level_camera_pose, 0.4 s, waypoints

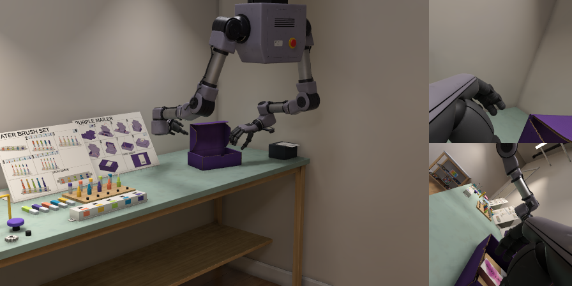R 126 588 2911, -48 86 -14, -68 -47 -56, 47, tips 15 15 125, 23 78 125, 5 77 125, -14 78 122, -35 79 110. L -158 507 2906, 73 44 52, 43 30 -85, 57, tips 15 -11 125, 24 -83 125, 5 -83 125, -14 -83 121, -36 -83 109. Base. Camera 693, 0 19 98, 100 0 0
R531647978452586486432453444047t500500500i500500500m500500500r500500500l500500500 L460627976573544552543530415057t500500500i500500500m500500500r500500500l500500500 B500500500

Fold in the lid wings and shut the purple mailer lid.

R538652989451582471431443455047 L462622983569558542519541411057m500501501
